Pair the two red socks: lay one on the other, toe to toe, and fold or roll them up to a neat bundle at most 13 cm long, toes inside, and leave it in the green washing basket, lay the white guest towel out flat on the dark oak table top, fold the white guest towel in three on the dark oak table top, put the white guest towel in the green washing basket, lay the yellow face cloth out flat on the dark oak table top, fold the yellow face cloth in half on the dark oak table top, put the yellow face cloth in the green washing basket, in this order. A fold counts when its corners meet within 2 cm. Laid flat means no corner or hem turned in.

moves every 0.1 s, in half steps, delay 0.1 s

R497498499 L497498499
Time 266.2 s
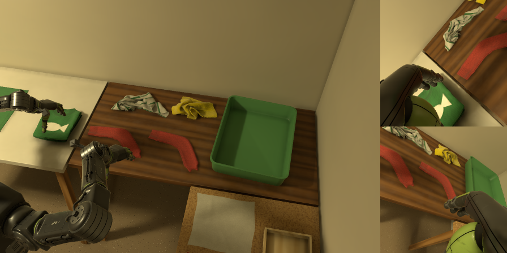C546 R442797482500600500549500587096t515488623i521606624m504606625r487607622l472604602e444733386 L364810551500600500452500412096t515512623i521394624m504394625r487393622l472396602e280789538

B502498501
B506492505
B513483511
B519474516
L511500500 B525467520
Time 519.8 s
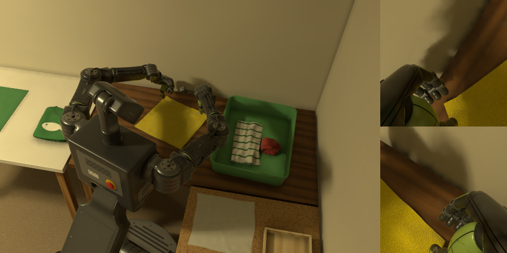C546 R530856621497600495534505594036t515523624i521574625m504574625r487574621l473576609e538798523 L480855649497600495441494419037t515477624i521426625m504425625r487426621l472424609e398792598

R505524506497520500500t500496501i500499500m500500501 L508524512499502501500t500503501i500501500
R503522503499514501500 L507522507
R501520499 L504522502
R500518497 L501518499500500500500
R500510497
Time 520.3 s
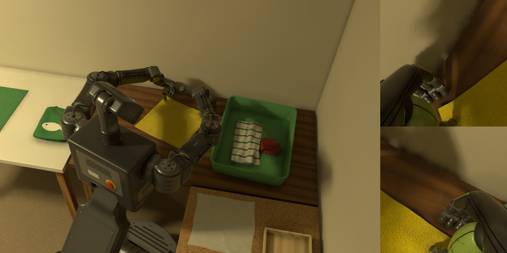C546 R530862622496600493548508588038t515521624i521573625m504574626r487574621l473576609e531801528 L482862652496600494440492420037t515479624i521427625m504426625r487426621l472424609e404796597

L499502496
Li500499500
Rm499500500
Rt500506500i500496500m500495500r500495500l500496500 Lt500495500i500504500m500504500r500505500l500505500
R499502496 L499502496
R498502491i500496500m500495500r500495500l500496500 L496504493t500495500m500504500r500505500l500505500
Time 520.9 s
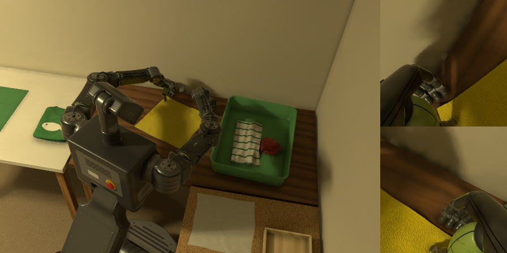C546 R530864622496600493547508588036t515521625i521572625m504573625r487573621l472575609e530801528 L482863652496600494440493420036t515478625i521427625m504427625r487427621l472425609e405797597

R496502490t500505500i500496500m500495500r500495500l500495500 L495504491t500495500i500504500m500504500r500505500l500505500
R498504491t500505500i500495500m500495500r500495500l500495500 L495504491t500495500i500504500m500504500r500505500l500505500
R498504491t500504500m500495500r500495500l500495500 L495504491t500495500i500504500m500504500r500505500l501506500
R496502490t500505500i500495500m500495500r500495500l500495500 L495504491t500495500i500504500m500504500r500505500l501506500
R498502491t500505500i500495500m500495500r500495500l500494500 L495504491t500495500i500504500m500504500r500505500l500506500
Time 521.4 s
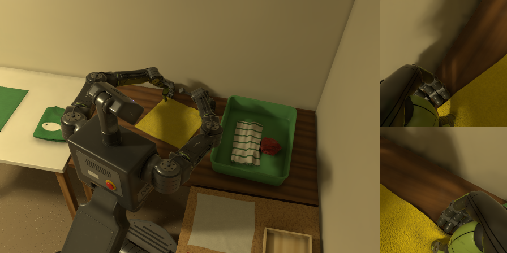C546 R530864621496600493547508588020t515530625i521566625m504563626r487564621l472567609e532801527 L482863650496600494440493420022t515470625i521432625m504434625r487436621l472435609e403797597

R498502491t500505500i500495500m500494500r500495500l500494500 L495504491t500495500i500505500m500505500r500505500l500505500
R498502491t500505500i500495500m500494500r500495500l500494500 L495504491t500494500i500505500m500505500r500505500l500505500
R498502491t500505500i500495500m500494500r500495500l500494500 L495504491t500494500i500505500m500505500r500505500l500506500
R498502491t500505500i500495500m500494500r500495500l500494500 L495504491t500494500i500505500m500505500r500505500l500506500
R498502491t500505500i500494500m500494500r500495500l500494500 L496504493t500494499i500505500m500505500r500505500l500506500
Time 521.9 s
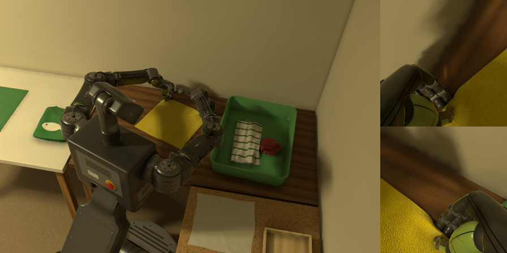C546 R529864619496600493547508588007t515536625i521559626m504556626r487557622l472558609e533802526 L481863649496600494440493420010t515464625i521438625m504441625r487443622l472443609e402797598

R499504493t500506500i500494500m500493499r500495500l501494500 L496504493t501493500i500506500m500505500r500505500l500506500
R498504491t501507500i500493500m500493499r500495500l501494500 L495504491t501493500i500506500m500505500r500505500
R496504490t501505499i500492498m500497498r500495500 L493504493t501493499i500507499m500506499r500505500
Rm500496498 L495504491t501498499i500509499m500508499r500504500
R499506493t501510497i499493498m501494497 Lt501495498i500506498m501504498
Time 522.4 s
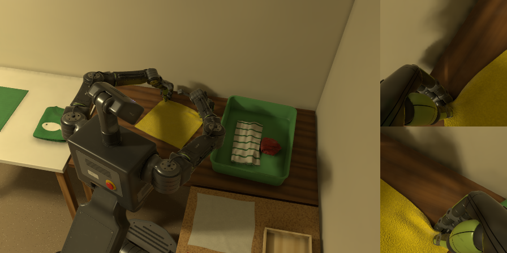C546 R528863618496600493547508588000t515538626i522554627m504553627r487548622l473549610e534801525 L480863648496600494440493420002t514460626i521442627m503445627r487451622l472451610e400796598

R499504493t501515495i499491497m501493497 Lt502486497i499507498m501504498
Lt502481495i499507496m501503497
Ri499492497 Li499506497
Li499509496m500506497
hold
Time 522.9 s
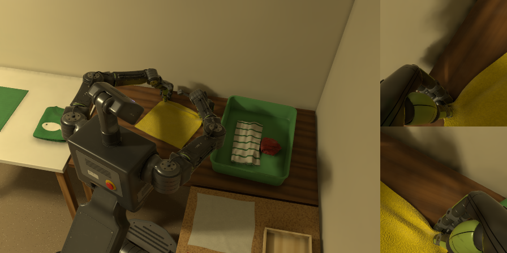C546 R528863618496600493547508588000t515539626i522554627m504552627r487547622l473548610e535802525 L480863647496600494440493420001t514459626i521443627m504445627r487453622l472451610e400796598

hold
R495484488506500498500 L489486488504500499500
R490464480509500495500 L483468478509500495500
R488450471509500495500e535474480 L479454470509500492500
R482450465507500496500e532472479 L477450465506500495500e453474499
R479452458 L474452459504500499500e455472497
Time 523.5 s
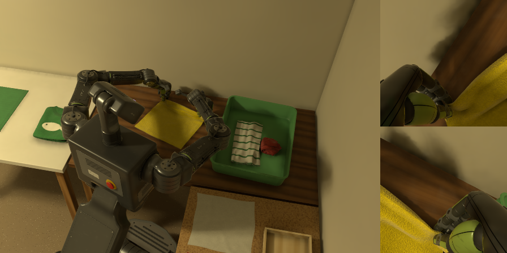C546 R527859616499600497548503588000t515539626i522554627m504552627r487547622l473548610e540799521 L478859645498600498440497420001t513459626i521443627m503445627r487453622l472451610e392794598

R475456453 L473456454e459476496
R473462452500500500500 L470462451
R471466449 L468466448
R469476444 L466478447
R468486443 L467486444
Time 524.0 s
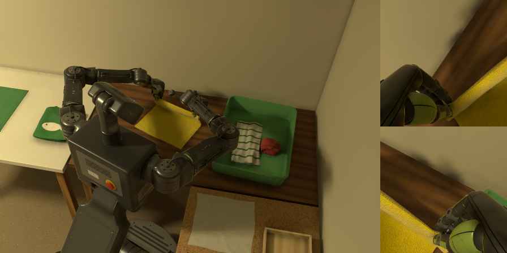C546 R520848605501600500548499588000t515539626i522554627m504552627r487547622l473548610e548793515 L470847634500600501440500420001t513459626i521443627m503445627r487453622l472451610e380788597

R467500441e514496485 L465498443
R467510441499500501500 L465508443
R468514446 L466516447
R471520449 L470520451
R477522456 L474522456
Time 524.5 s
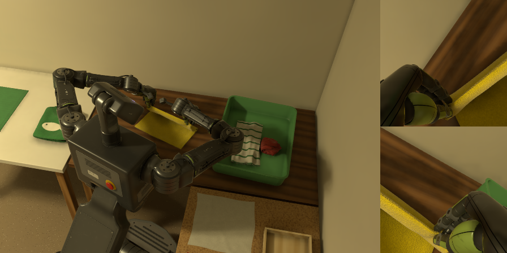C546 R509847588500600500548500588000t515539626i522554627m504552627r487547622l473548610e551794511 L460847618500600501440500420001t513459626i521442627m503445627r487453622l472451610e369789593

R480524462 L478522463e479504492
R483526469 L482524471e483504493
R486526475 L484526476e490506495
R487528477 L487528477e488512495
R487526477501500501500 L486526478e489516494
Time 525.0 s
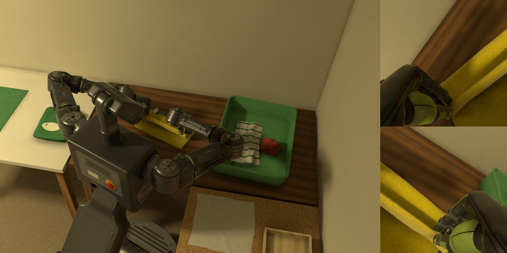C546 R504855579500600500548500588000t515539626i522554627m504552627r487547622l473548610e552798509 L454854609500600500440500420001t513459626i521442627m503445627r487453622l472451610e364791591

R487526477 L486526478e489514494
R490526477 L489526478e495508497
R494514487 L494514487e496504498
L498504494
L499500499500500500500
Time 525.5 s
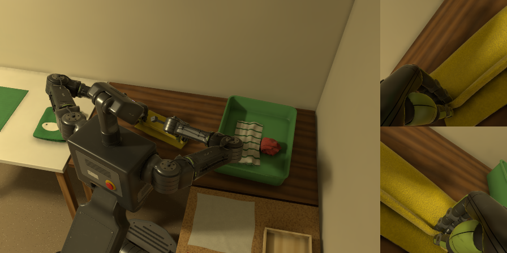C546 R501861575500600500548500588000t515539626i522554627m504552627r487547622l473548610e552803508 L451861604500600500440500420001t514459626i521442627m503445627r487453622l472451610e362794590

L500500497
hold
R500498494 L499498496
Rt501514496l500501500 L498500494i500510497
R499500493t500507497i499498498m500499498r500506501l499505500 L498500494t502492498i500505498m501501498r500494501l499494501
R499500493t500494499i499511500m500511499r499515501l498513501 L498498494t501507499i500494499m501491499r500486501l498485501
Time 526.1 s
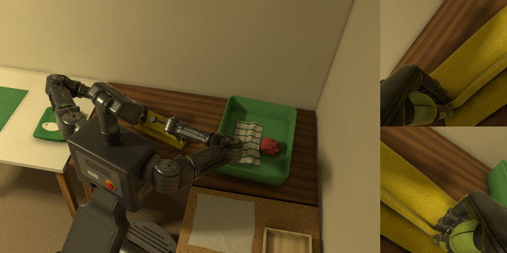C546 R500861574500600500548500588000t515539626i522554627m504552627r487547622l473549610e552803508 L451861603500600500440500420001t514459626i521442627m503445627r487453622l472451610e361794590

R499498493t500485499i499517500m500514499r499522500l499521500 L496498493t501517499i499485500m501487499r499478500l500479500
R498498494t500482499i500515499m500518499r501515499l500518500 L496498493t501520498i499487498m500485499r500485499
R496498493t500487500m500511500r501509499l501510499 L498498494t500515499i500489499m500488500r501491499l501492499
R496498493t500495500i500502499r501505500l501506499 L499498493t500506499i500493498m500492499r501494500l501495499
R498498494m500501500 L499498493t500501500m500495500r500496500
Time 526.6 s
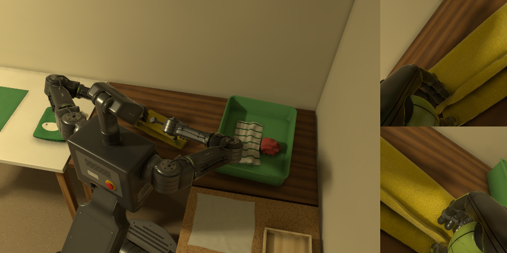C546 R500862573500600500548500588030t515525624i521570626m504569626r487567622l472570610e552803508 L450861602500600500440500420029t515475625i521430625m504431625r487433622l472430610e360794589

R498498494 L498498494i500499500l501497500
R498498494 L498498494i500503501m500499500
R498498494 L499498493m500501500
R496498493 L499498493i500504500
R498498491 L499498493i500503500m500503500
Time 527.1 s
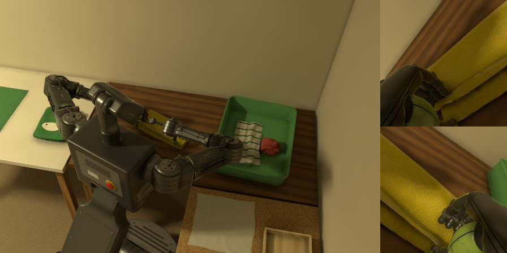C546 R499862572500600500548500588034t515522625i521571625m504571626r488571622l472574609e551804508 L449861601500600500440500420037t515478624i521427625m504425625r487428622l473426609e360794589

R499498493 L496498493m500503501
R498494494t500495500i500506500m500505500r500506500l500505500 L496494493t500507500i500494501m500495501r500493500l500493500
R498478494t500493500i500507500m500507500r500507500l500507500e501482504 L498478494i500492500
R499460496r500506500 L499460496i500492500m500493500
R500454494 L499452496i500497500m500498500
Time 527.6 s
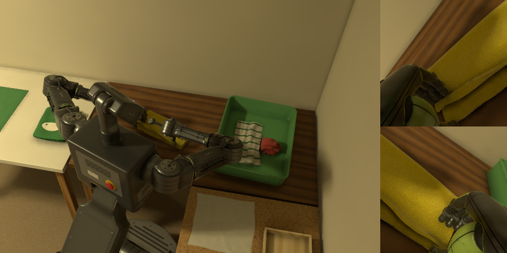C546 R498860571500600500548500588042t515518625i521576625m504575626r488576622l472578609e552802508 L448860600500600500440500420044t515483624i521424626m504423626r487423622l473421610e359794588

R500454494 L500452494
R500452494 L500452494i500501500
R499456496 L500456494
R499472496 L500472497
L500488497
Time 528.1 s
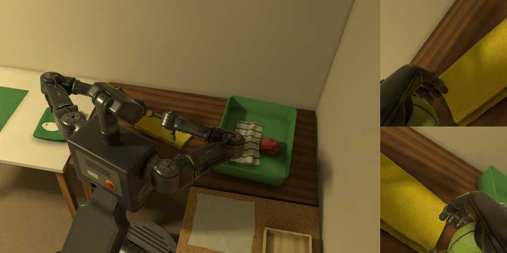C546 R498848570500600500548500588048t515515625i521578625m504578626r488578622l472581609e553796509 L448847599500600500440500420048t515485624i521421626m504421626r487421622l473419610e357789588

hold
R501498499
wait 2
L501498499
hold
L501498499
hold
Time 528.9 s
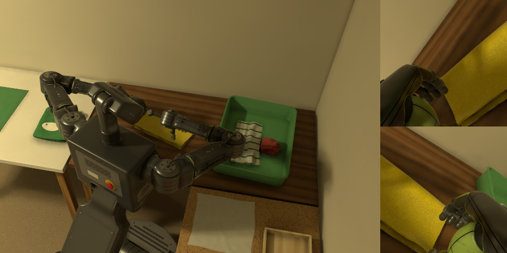C546 R498846570500600500548500588048t515515625i521578625m504578626r488578622l472581609e553796509 L448846599500600500440500420048t515485624i521422626m504421626r487421622l473419610e357789588

hold
R517512528496500501500 L521512527497500503500
R533526556493500504500e497502505 L541526555494498505500e550502523
R541532568493500504500 L550532565491498505500e561500529
R541530568493500504500 L550530565493498504500
R538528568493500504500 L547528562496498504500
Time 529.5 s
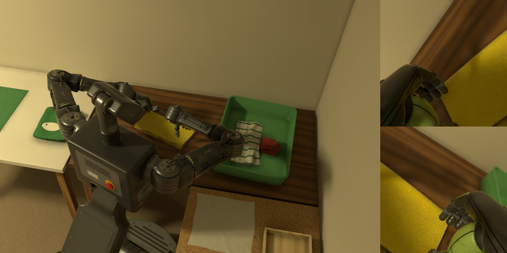C546 R504851580498600496548505588048t515515625i521578625m504578626r488578622l472581609e552796510 L455851609497600496441495420048t515485624i521422626m504421626r487421622l473419610e366789592

R536524562496500504500 L543526558496498504500
R522516537497500503500 L526514536497498503500
L509502510
hold
hold
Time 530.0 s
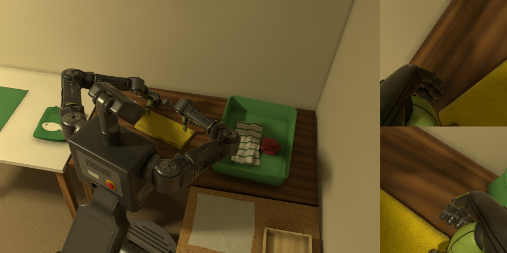C546 R511857592495599490548511587048t515515625i521578625m504578626r488578622l472581609e548799514 L464857621494599491442489419048t515485624i521422626m504421626r487421622l473419609e377791596

hold
hold
R501500501
hold
hold
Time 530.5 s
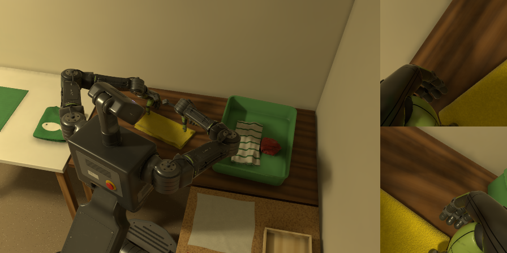C546 R511857592495599491548510587048t515515625i521578625m504578626r488578622l472581609e548799514 L464857621494599492442490419048t515485624i521422626m504421626r487421622l473419609e377791596

R500498497
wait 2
R500512497 L495510497500498500500
R502526496e497508500 L490522495500494500500
R502526496500502500500 L493524495
R500518497 L497516497
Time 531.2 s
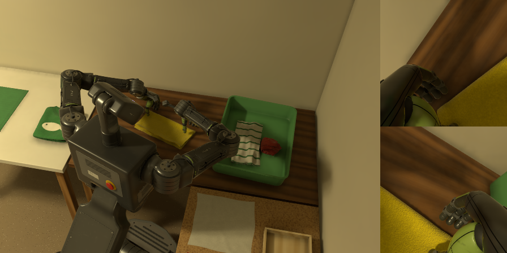C546 R511859592495599491548510587048t515515625i521578625m504578626r488578622l472581609e548800514 L463859621494599491443490418048t515485624i521422626m504421626r487421622l473419609e376792596

R500516497 L499516496
R500512497 L500512497
R500508497 L500510497
hold
Lt500499500m500499500
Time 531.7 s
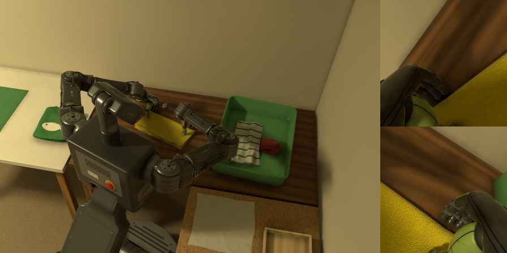C546 R511863592495600492548510587048t515515625i521578625m504578625r488578622l472581609e547802514 L462862621495600492444491417048t515485624i521423625m504422625r487421622l473419609e377794595

hold
Rt500506500i500496500m500495500r500495500l500494500 Lt500495500i500504500m500505500r500505500l500504500
R498506494 L498506494i500505500
R498504491t500506500i500496500m500495500r500495500l500494500 L495504491t500495500r500505500
R496504490t500506500i500495500m500495500r500494500l500494500 L495504488t500495500i500505500m500505500r500505500l500504500
R496504490m500495500r500494500l500494500 L495504488t500496500i500505500m500505500r500505500
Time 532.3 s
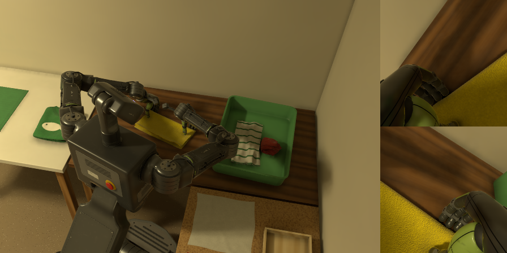C546 R510863592495600492548510587041t515518625i521575625m504573625r488574622l472575609e548802514 L462862620495600492444491417040t515482624i521426625m504427625r487426622l473423609e376794595

R496504490t500505500i500496500m500495500r500494500l500495500 L496504490t500496500i500505500m500505500r500505500l500504500
R498504491t501506500i500496500m500495500r500494500l500495500 L495504491t500496500i500505500m500505500r500505500l500504500
R498504491t501505500i500496500m500495500r500494500l500495500 L496504490t500496500i500505500m500505500r500505500l500504500
R498504491t501506500i500496500m500495500r500494500l500495500 L496504490t500496500i500505500m500505500r500505500l500505500
R498504491t501506500i500496500m500495500r500494500l500495500 L496504490t501496500i500505500m500506500r500505500l500505500
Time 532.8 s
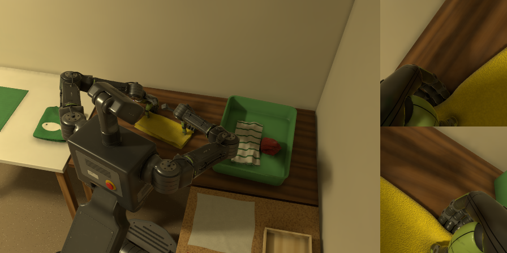C546 R510863591495599491548510587028t514525625i521569625m504566625r488564622l472566609e548802513 L461863619495600492444490417028t514476624i521432625m504434626r487434622l472429610e376794595

R498504491t501506500i500496500m500495500r500494500l500495500 L495504491t501496500i500505500m500506500r500505500l500505500
R498504491t501506500i500495500m500495500r500494500l501495500 L495504491t501496500i500506500m500506500r500506500l500506500
R498506491t501507500i500495500m500494500r500494500l501495500 L495504491t501496501i500506500m500506500r500506500l500506500
R498506491t501507500i500495500m500494500r500494500l500495500 L496502493t501497500i500506499m500506499r500506500l500506500
R498506491t501505499i500494500m500494499r500494499l500495500 L496504493t501496500i500507499m500507499r500506500l500506500
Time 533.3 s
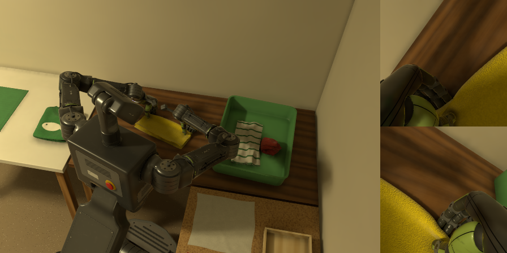C546 R509863590495599491548510587017t514530625i521564625m504560626r488556622l472559609e548802513 L461863618495599492444490418015t514470624i521439626m504441626r487441622l472436610e375794595

R496506490t501502499i500494500m500492499r500494499l500495500 L496504490t500494500m500507499r500506500l500506500
R496506490i500493499l500495500 L496504490i500506500m500507499r500506500l500506500
R496506490i500492499m500492498r500497500l500495500 L495504491t501499500i500507500m500508499r500505499l500506500
R496506490i500493499m501497498 L494504490i500508499m500503498l501506500
R496506490i500493499 L494506490i500510498
